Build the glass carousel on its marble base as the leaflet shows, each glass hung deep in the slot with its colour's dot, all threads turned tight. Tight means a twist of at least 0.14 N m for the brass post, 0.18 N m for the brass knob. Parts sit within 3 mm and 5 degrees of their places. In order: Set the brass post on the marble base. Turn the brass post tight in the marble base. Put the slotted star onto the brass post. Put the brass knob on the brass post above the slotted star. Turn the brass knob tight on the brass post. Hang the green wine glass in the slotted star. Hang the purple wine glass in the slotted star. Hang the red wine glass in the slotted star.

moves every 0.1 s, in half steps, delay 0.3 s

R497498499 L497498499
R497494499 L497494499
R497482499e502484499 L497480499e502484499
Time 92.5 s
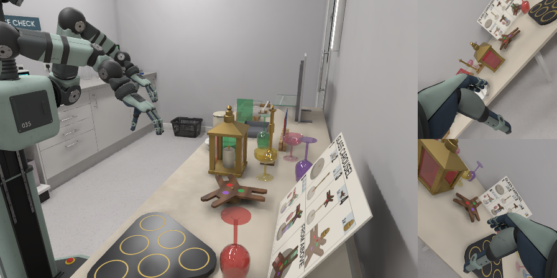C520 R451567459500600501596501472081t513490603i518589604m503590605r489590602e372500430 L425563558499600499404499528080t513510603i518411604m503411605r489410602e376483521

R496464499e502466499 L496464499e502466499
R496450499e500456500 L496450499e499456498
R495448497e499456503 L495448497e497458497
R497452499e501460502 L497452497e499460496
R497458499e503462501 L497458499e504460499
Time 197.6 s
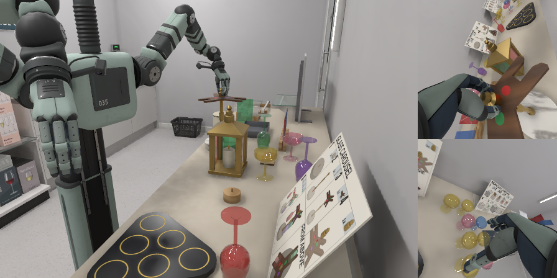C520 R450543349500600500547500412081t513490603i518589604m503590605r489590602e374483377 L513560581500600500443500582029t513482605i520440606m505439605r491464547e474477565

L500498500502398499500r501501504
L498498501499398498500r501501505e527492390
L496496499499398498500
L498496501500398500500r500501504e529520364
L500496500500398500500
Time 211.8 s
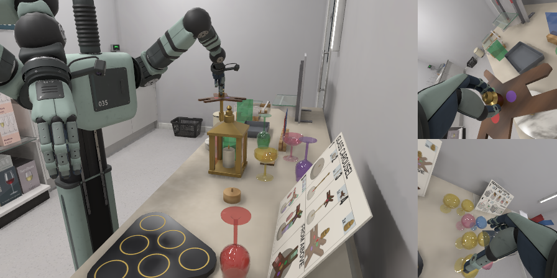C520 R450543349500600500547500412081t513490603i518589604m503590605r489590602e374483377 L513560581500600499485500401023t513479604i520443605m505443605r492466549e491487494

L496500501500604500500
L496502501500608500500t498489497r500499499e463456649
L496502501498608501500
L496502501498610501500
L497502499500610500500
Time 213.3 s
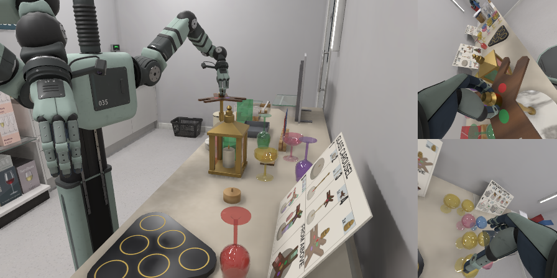C520 R450543349500600500547500412081t513490603i518589604m503590605r489590602e374483377 L514560581501600500496500600025t511480604i520443605m505442605r492464547e476484571

L496498499500408500500t500502500i500497500m500497500
L494496502500398500500t500503500i500496500m500496500
L494498502500398500500e505460433
L496498501500398500500r500501504e520468420
L499498503500396500500t501501500e533480409
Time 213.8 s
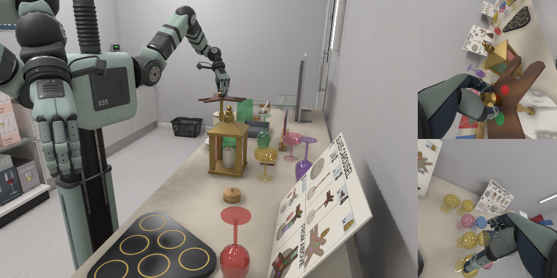C520 R450543349500600500547500412081t513490603i518589604m503590605r489590602e374483377 L513560581500600500448500585029t511481604i520439605m505439605r492464547e475478565

L499496503500398500500r500501504
L498498501502398499500r500501505e528488394
L496496499502398499500i500501500
L496496499499398498500r500501504
L500496500499398498500r500500502
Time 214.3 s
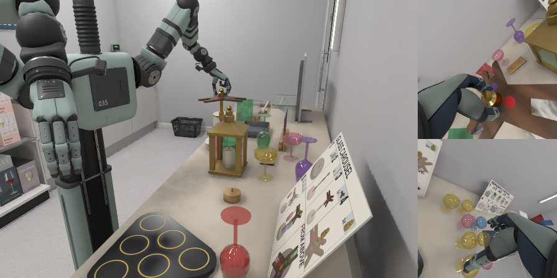C520 R450543349500600500547500412081t513490603i518589604m503590605r489590602e374483377 L513560581500600500400500496034t512484604i520437605m505437605r492466551e481469538

L500498500499398498500
L500498500499398498500
L500498500497396499500
L501500502497394499500
L499500504499396498500
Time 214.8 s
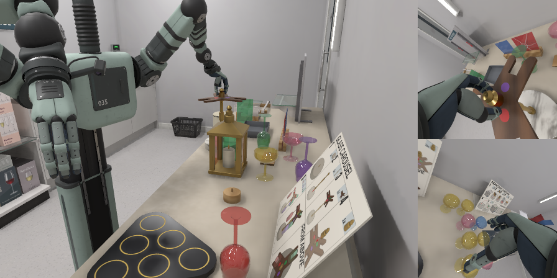C520 R450543349500600500547500412081t513490603i518589604m503590605r489590602e374483377 L513560581500600500438500422033t512484604i520438605m505437605r492466555e488476509

L499500504499396498500
L501500502500396500500e520512523
L499500503498406501500
L499500503498418501500t501499500i500501500m500501500
L498502501500436500500t501496500i500505500m500505500
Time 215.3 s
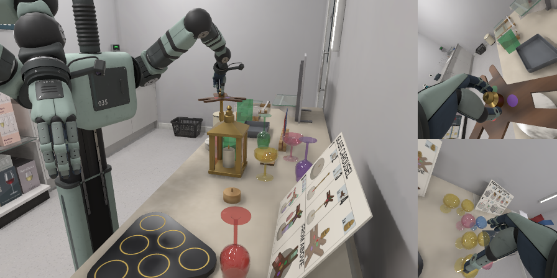C520 R450543349500600500547500412081t513490603i518589604m503590605r489590602e374483377 L513560581501600500529500404033t512484604i520438605m505437605r492466555e492488495

L496502501500456500500t500492500i500508500m500508500
L496500501499478498500t500490500i500510500m500511500
Lt500499500i500499500m500500499
Lt501495499i499500499m500500499r500500499
Lt502489497i499502498m500502498r500500497
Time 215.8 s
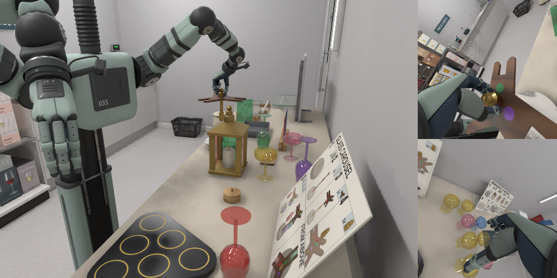C520 R450543349500600500547500412081t513490603i518589604m503590605r489590602e374483377 L513560581501600500579500438025t512481605i520444606m506443606r492466555e495485509

Lt502488497i499505499
Lt501487497i499507499m499506498
L496498501500512500500r500500498
L496498501500536500500r500500498
L496498501500564500500r500500498e496528438
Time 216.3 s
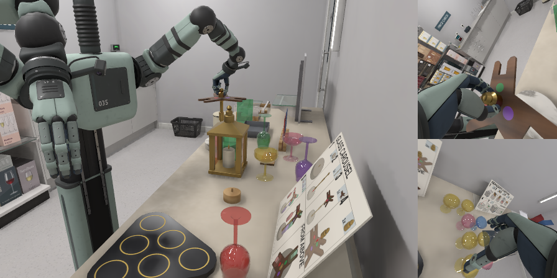C520 R450543349500600500547500412081t513490603i518589604m503590605r489590602e374483377 L513560581501600500579500438024t513479604i520443605m505443605r492466553e495485509

L496498501502588499500r500500498
L496496501503602501500
L496496501503608501500r500500498
L495498504500608500500
L495498504500608500500
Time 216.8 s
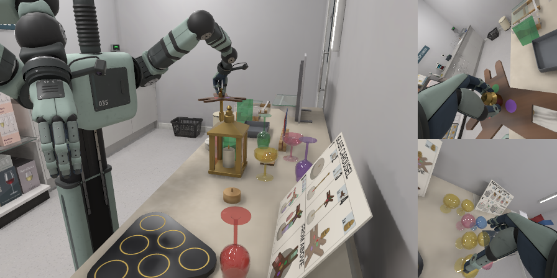C520 R450543349500600500547500412081t513490603i518589604m503590605r489590602e374483377 L513560581500600500527500404023t514480604i520443606m505444605r492466550e493489495

L495498504502606499500t498488497i500507498r500499499e487444568
L495498504502604499500
L495498504500604500500
L495500504500606500500
L495500504500608500500t497489497i498508498m501505499r499499499e462464647
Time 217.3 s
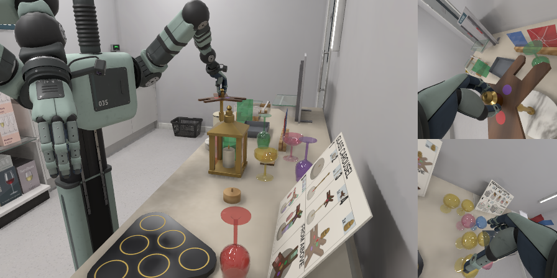C520 R450543349500600500547500412081t513490603i518589604m503590605r489590602e374483377 L513560581500600500442500419023t514479604i520442606m505444605r492466548e489481502

L496500501500608500500
L496500501499608498500
L496500501497610499500
L498502501498610501500
L497502499500608500500
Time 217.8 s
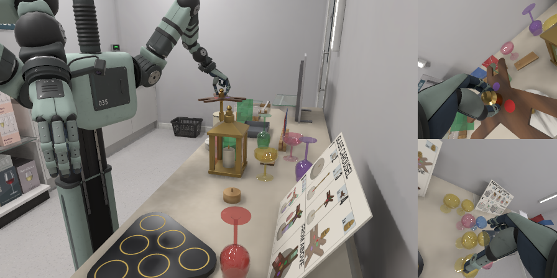C520 R450543349500600500547500412081t513490603i518589604m503590605r489590602e374483377 L514560581500600501400500503023t512478604i520442606m505443605r491464547e480468537

L497500499500608500500e493542574
L497500499500608500500e483542575
L497500499500602500500t501494499i500505499m500504499
L497500499500586500500t501498500i500501500m500501500
L497500499500552500500t501500500i500499500m500499500
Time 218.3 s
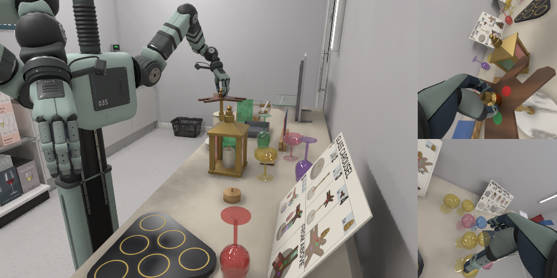C520 R450543349500600500547500412081t513490603i518589604m503590605r489590602e374483377 L513560581500600500458500591023t510479604i520443605m506443605r491464547e475479565

L496500499500502500500i500498500
L496498499500456500500t499500500i500498500m500498500
L496498499500420500500t499501500i500498500m500498500
L496498499500402500500t500504500i500496500m500496500
L494496502500398500500
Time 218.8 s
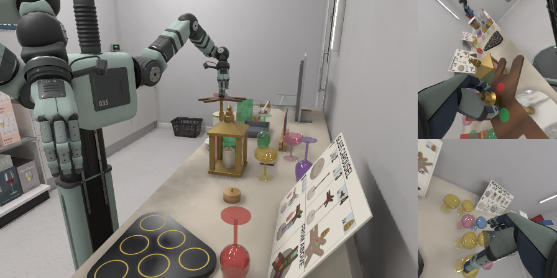C520 R450543349500600500547500412081t513490603i518589604m503590605r489590602e374483377 L513560581500600500483500599026t511480604i520441605m506441606r491464547e476483569

L494496502500398500500r500501502e508460430
L496498501500398500500t501501500r500501504e525472418
L498498501500398500500r500500505e536484406
L498498501500396500500r500501505
L498498501502396499500r501501504
